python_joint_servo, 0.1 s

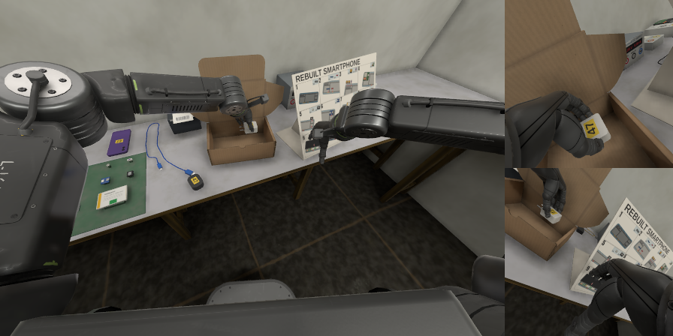R joints 116 63 -114 128 64 -68 72, 481 -217 118, 0 0 -100, 100 0 0, 81, tips 13 -10 103, 18 89 104, 3 90 105, -11 90 102, -24 88 86. L joints 105 15 -112 83 69 -51 94, 626 -28 102, 4 -30 -95, -99 -12 0, 34, tips 12 -15 104, 17 -61 105, 3 -62 105, -11 -62 102, -23 -57 91. Torso joints 607. Base. Camera 130 -5 472, 63 -3 -78, -6 -100 0
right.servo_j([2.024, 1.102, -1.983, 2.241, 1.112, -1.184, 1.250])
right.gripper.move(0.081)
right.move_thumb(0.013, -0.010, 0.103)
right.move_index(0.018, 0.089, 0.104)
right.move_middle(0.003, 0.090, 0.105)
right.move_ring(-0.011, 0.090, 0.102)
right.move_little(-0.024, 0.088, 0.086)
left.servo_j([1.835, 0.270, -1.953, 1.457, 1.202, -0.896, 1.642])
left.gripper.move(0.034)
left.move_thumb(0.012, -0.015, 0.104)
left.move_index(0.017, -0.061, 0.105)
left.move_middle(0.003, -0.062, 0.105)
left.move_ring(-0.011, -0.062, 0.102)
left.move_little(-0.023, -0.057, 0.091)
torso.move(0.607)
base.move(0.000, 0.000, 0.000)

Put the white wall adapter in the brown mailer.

right.servo_j([2.025, 1.102, -1.982, 2.241, 1.113, -1.184, 1.249])
left.servo_j([1.772, 0.254, -2.004, 1.449, 1.111, -0.842, 1.719])
left.gripper.move(0.020)
left.move_thumb(0.013, -0.037, 0.098)
left.move_index(0.018, -0.048, 0.102)
left.move_middle(0.004, -0.055, 0.104)
left.move_ring(-0.011, -0.059, 0.102)
